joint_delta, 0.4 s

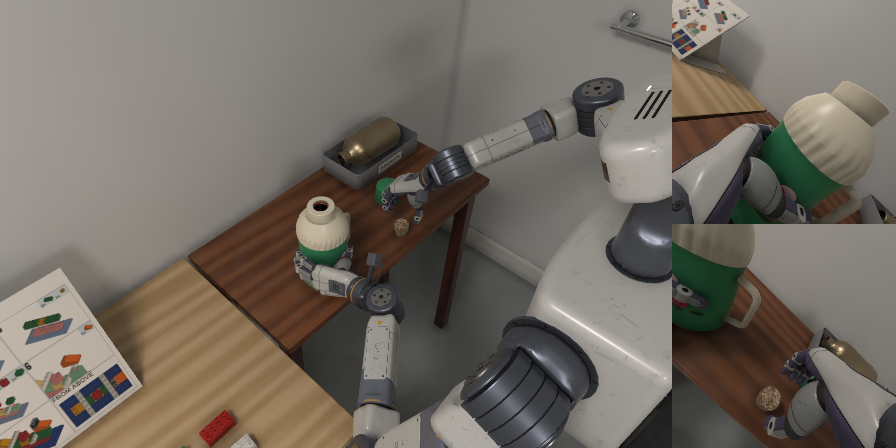R joints 84 52 -106 107 44 -51 67, 570 -202 75, 0 0 -100, 99 16 0, 62, tips 15 8 124, 21 86 125, 4 85 125, -13 86 122, -28 86 109. L joints 21 18 -53 97 -46 -56 156, 614 28 86, 77 -58 -25, -61 -79 -3, 96, tips 18 13 123, 22 -109 122, 5 -108 125, -11 -107 121, -28 -102 104. Torso joints 668. Base. Camera 7 562 1010, 51 -48 -72, -71 -71 -3

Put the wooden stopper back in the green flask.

R469485487471460529522498t500501500i500498500m500500501r500500500l500500500 L500500501498503502502495t496458501i499535505m500524501r501514503l500500500 B500500500
